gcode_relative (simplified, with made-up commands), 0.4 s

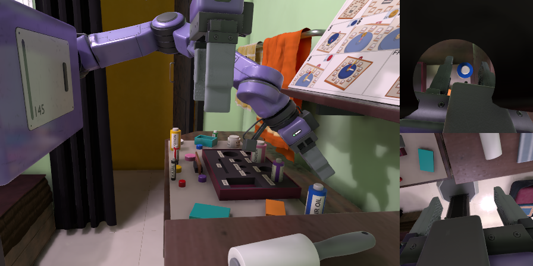R 390 -168 297, 0 0 -100, 0 -100 0, 94. L 651 -47 145, 65 -13 -75, -20 -98 0, 47. Base. Camera 331 -499 333, 14 96 -25, 99 -14 4

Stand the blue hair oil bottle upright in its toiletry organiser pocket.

T2 G91 G1 X1.4 Y-1.6 Z-4.5
